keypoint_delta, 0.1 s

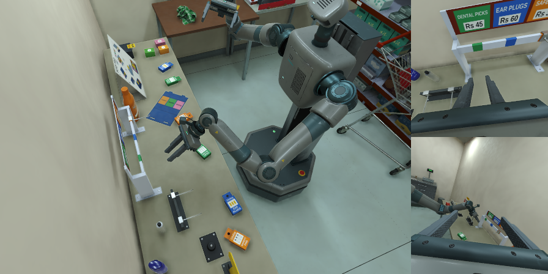R 53 618 1105, -25 7 -97, -95 -22 22, 128. L -166 923 558, -68 69 -25, -34 0 94, 36. Base. Camera 1093, 0 81 58, 100 0 0

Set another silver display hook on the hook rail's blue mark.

R500500500500500500500500500 L531522443508509502508509502 B500500500
